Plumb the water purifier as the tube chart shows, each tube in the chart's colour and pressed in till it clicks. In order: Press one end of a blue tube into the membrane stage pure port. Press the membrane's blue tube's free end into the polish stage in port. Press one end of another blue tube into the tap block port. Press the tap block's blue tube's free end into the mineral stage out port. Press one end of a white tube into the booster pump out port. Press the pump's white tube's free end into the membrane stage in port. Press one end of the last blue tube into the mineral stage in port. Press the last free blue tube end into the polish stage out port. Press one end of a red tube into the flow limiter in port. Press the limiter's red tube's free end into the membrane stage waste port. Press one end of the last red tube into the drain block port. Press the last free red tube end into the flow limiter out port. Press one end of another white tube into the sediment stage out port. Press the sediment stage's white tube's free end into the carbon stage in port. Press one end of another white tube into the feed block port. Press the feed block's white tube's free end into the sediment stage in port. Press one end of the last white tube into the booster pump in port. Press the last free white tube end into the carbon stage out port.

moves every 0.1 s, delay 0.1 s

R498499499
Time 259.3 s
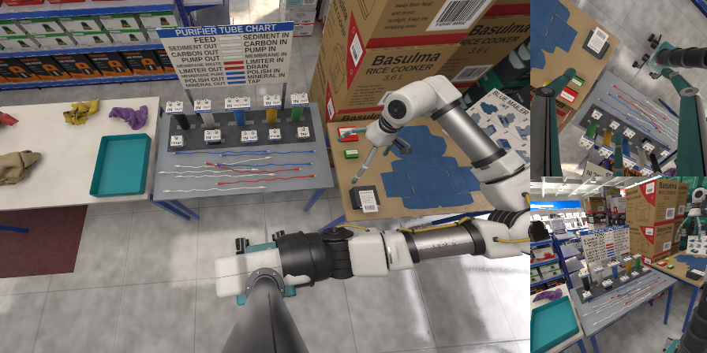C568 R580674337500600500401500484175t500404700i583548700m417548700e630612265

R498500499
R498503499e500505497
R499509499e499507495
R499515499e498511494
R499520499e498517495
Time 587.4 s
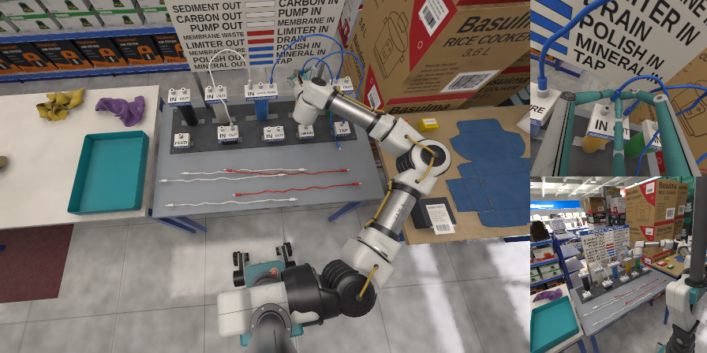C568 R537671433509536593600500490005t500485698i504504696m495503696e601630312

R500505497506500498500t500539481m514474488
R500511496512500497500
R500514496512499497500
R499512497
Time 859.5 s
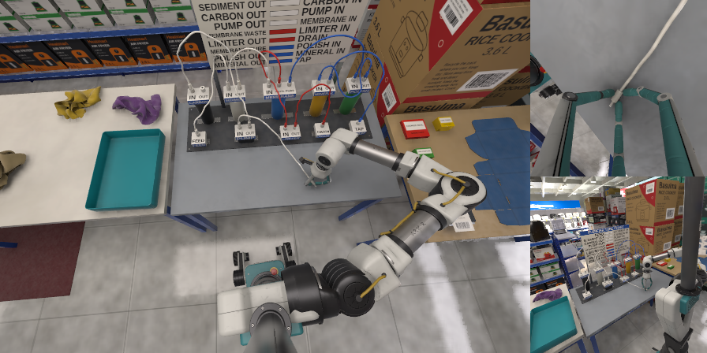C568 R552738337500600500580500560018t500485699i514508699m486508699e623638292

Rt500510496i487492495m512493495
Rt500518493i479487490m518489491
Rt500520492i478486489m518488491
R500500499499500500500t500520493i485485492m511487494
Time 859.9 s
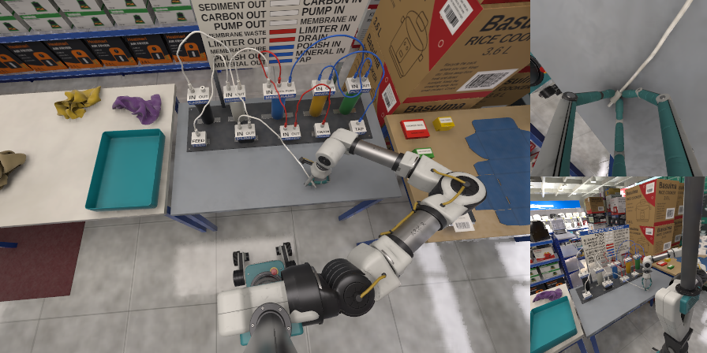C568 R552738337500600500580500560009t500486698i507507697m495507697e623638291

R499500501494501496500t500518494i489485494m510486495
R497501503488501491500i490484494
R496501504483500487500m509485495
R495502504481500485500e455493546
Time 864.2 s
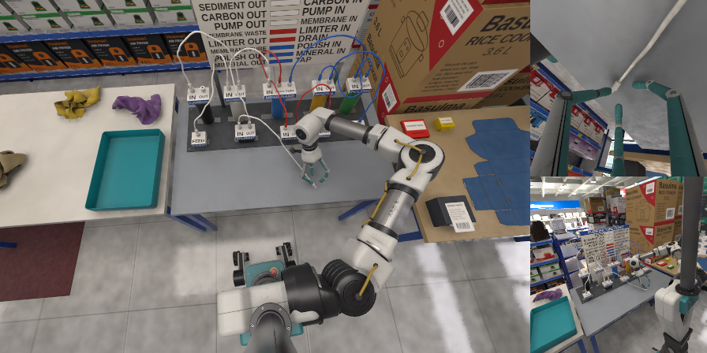C568 R553731337525591468580499560041t500478699i534516702m481511700e601634313

R512488486517500514500i489496498
R512489486517500513500i495498499
R511489487517500512500
R510491488514500511500
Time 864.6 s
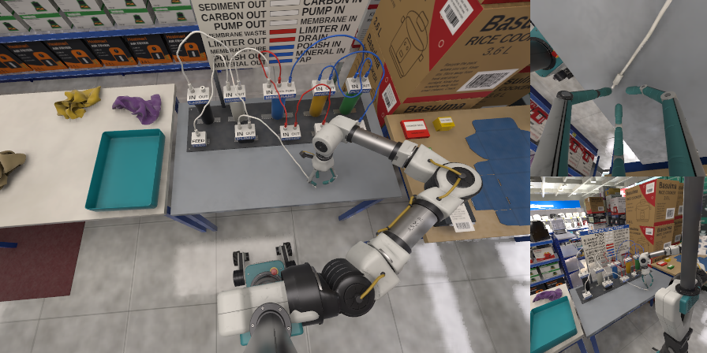C568 R556728334510599487580500560032t500478699i520511700m481511700e618634296

R507493491511500508500
R504495494507500505500
hold
hold
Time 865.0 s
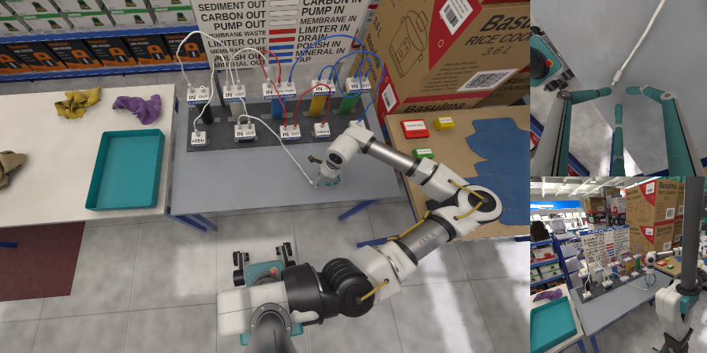C568 R558726333501600500580499560032t500478699i520511700m481511700e628638283

hold
R497501500500500500500
R488511505501500501500e494498510
R479522510502500502500e488498519
R478530510502500502500e487501521
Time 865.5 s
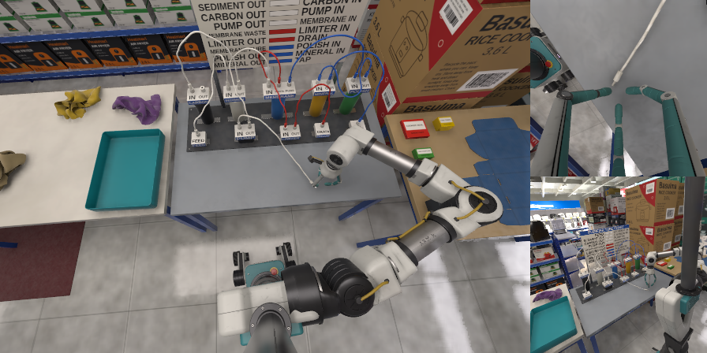C568 R557727333500600501580500560032t500478699i520511700m481511700e628638283

R484531507e492504515
R492522502
R497511500
hold
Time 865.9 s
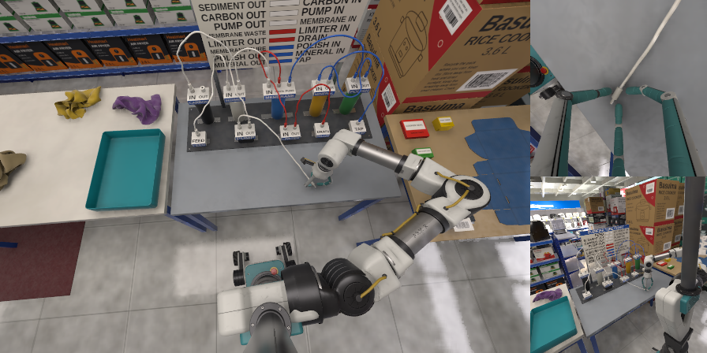C568 R552737336499600502580500560032t500478699i520511700m481511700e624639289

hold
Rt500501501i497499500m502498500
Rt500504501i495497500m504497500
Rt500504500
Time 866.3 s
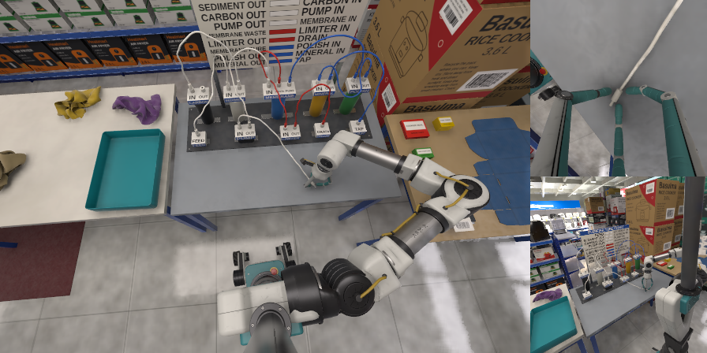C568 R552738336498600502580500560031t500478699i519511700m481511699e624639289

Rt500506500i495497500m504498500
Rt500506500i495497500m504498500
Rt500505500i495497500
Rt500501500i499500500m504498501
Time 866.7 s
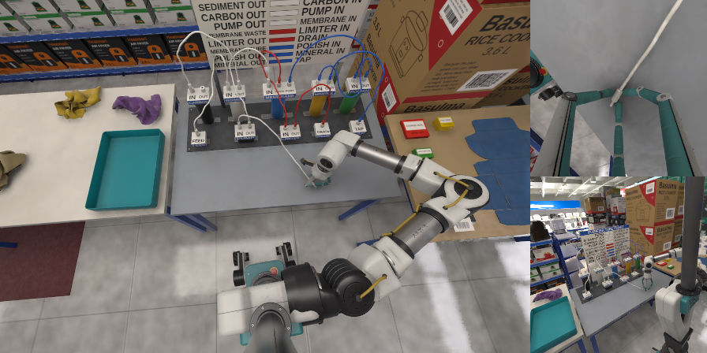C568 R551738336498600502580500560019t500484700i513508700m485509699e624639289

Rt500505498i495497498m504497499
Rt500512496i487492494m513492495
Rt500519493i479486490m521487490
Rt500520492i480485490m522486489
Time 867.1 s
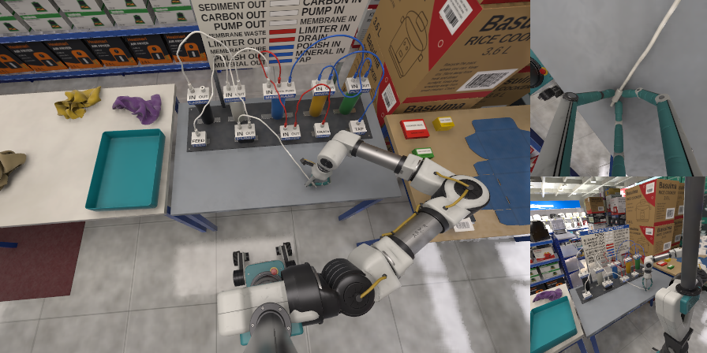C568 R551738336498600502580500560014t500486699i509507699m488508699e624639289

R499500500497500497500t500522492i486484493m513487494
R498500501493500495500t500520492i488484493m511487494
R497500502490500492500i489483493
R496501503488500491500
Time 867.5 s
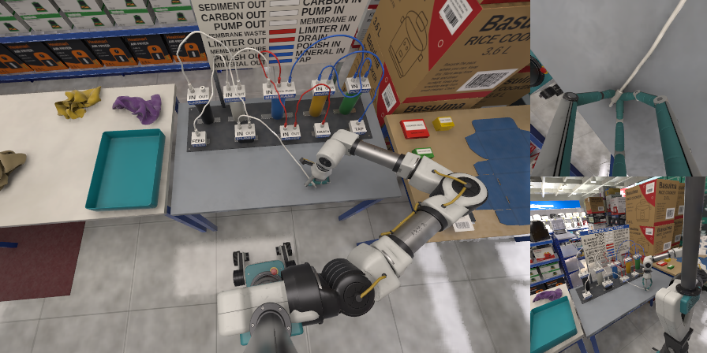C568 R551738336501600499580500560007t500487699i503506697m494506697e622638292

R496502503486500489500i489482493m511486494
R496502503483500487500i490481493m510485494
R496503503482500486500
R496503503481500485500e453500540
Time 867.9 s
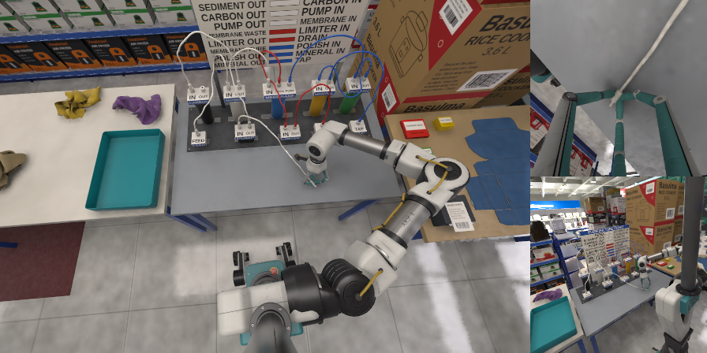C568 R551738337512598484580500560006t500486698i504506697m494506697e613636303

R496504503481500485500t500521493i492481493
R496504503481500485500
R496505502481500485500i493480494m509486495
R497505502482500485500
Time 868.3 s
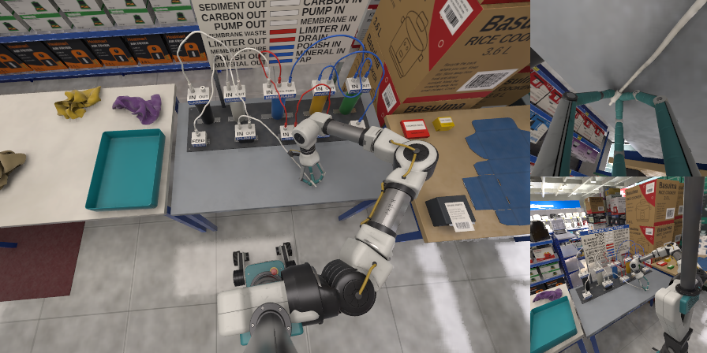C568 R552738337527589463580501560006t500486699i503505697m494505697e598636316

R497504500487500489500t500522492i495480494
hold
Ri496480495m509486494
hold
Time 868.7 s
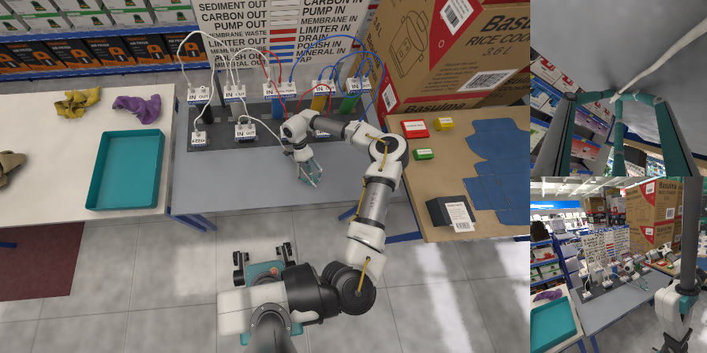C568 R552738337538577449580500560006t500485699i503505697m493505697e586640323

hold
R500484497504500501500t500529489i493478493m512483492
R499465496509501502500t500534485i486473488m519479487
R494445497514502503500i484473487m519478487e525462482
